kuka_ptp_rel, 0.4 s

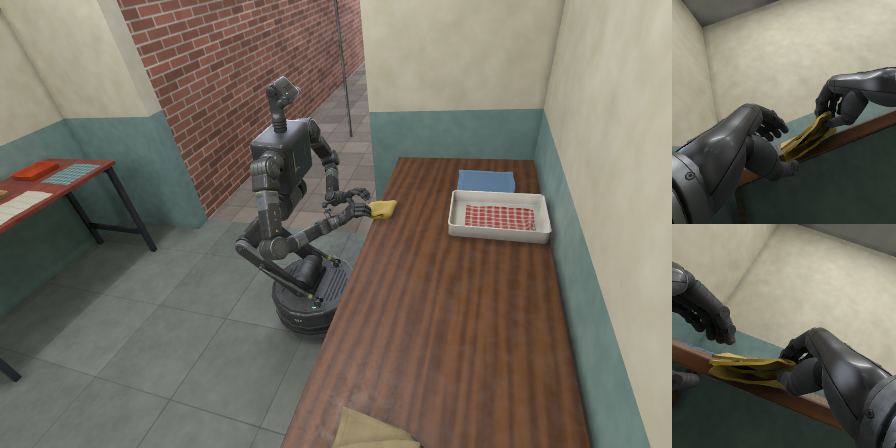R joints 17 38 -73 111 -97 -58 126, 402 -45 28, 86 40 -31, 34 0 94, 3, tips 17 43 121, 21 60 124, 4 61 124, -13 59 122, -28 61 109. L joints 9 38 -71 111 -105 -60 127, 355 49 9, 87 -39 -31, -34 0 -94, 47, tips 15 -16 124, 21 -78 125, 4 -78 125, -12 -78 122, -27 -80 109. Torso joints 251. Base. Camera 829 -1388 986, -33 74 -58, 94 31 -13

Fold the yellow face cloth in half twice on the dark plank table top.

R: PTP_REL {A1 -0.23, A2 -0.06, A3 -0.22, A4 -0.39, A5 -0.52, A6 -0.31, A7 0.40}
R: GRIP(0.0)
R: SET_thumb({thumb_x 0.4, thumb_y 2.8, thumb_z -1.7})
R: SET_index({index_x 0.2, index_y -2.9, index_z -0.5})
R: SET_middle({middle_x 0.7, middle_y -3.0, middle_z -0.3})
R: SET_ring({ring_x 0.0, ring_y -1.7, ring_z 0.0})
R: SET_little({little_x -0.1, little_y -1.8, little_z 0.0})
L: GRIP(47.4)
